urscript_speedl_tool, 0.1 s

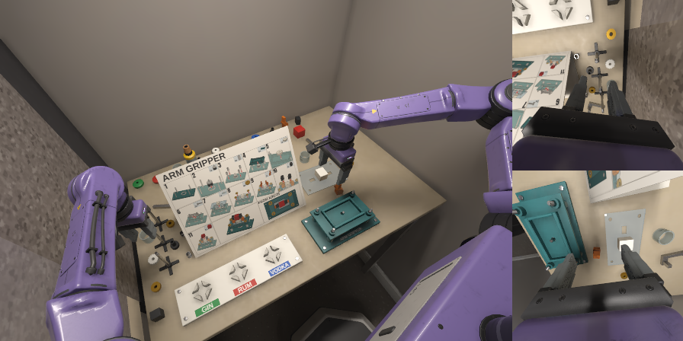R 208 603 490, 0 100 -1, -44 1 90, 82. L -339 562 269, 0 100 0, -99 0 -15, 39. Base. Camera 747, -5 77 64, 100 7 0

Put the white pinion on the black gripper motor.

speedl(in_tool([-0.039, 0.202, -0.069, 0.00, 0.00, 0.00]), a=5) # right
rq_move(32) # right
speedl(in_tool([-0.007, 0.068, 0.215, 0.01, 0.02, -0.49]), a=5) # left
rq_move(149) # left
set_base([0.000, 0.000, 0.00])
